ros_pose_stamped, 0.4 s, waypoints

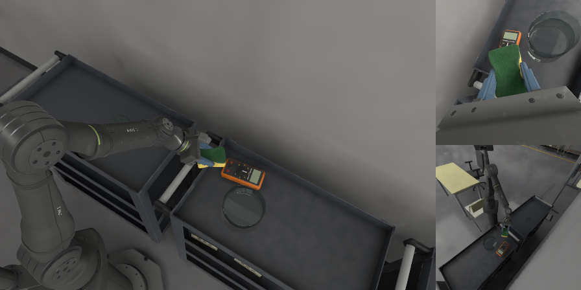R 505 223 180, 68 -11 -73, -16 -99 0, 49. Camera 349 -269 1102, 18 49 -85, 97 -25 6
pose: {position: {x: 0.5045, y: 0.2235, z: 0.1798}, orientation: {x: 0.926, y: -0.076, z: 0.369, w: 0.031}}
gripper: {position: 0.0488}

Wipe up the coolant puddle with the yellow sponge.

pose: {position: {x: 0.4382, y: 0.3065, z: 0.1793}, orientation: {x: 0.930, y: -0.022, z: 0.366, w: 0.009}}
gripper: {position: 0.0475}
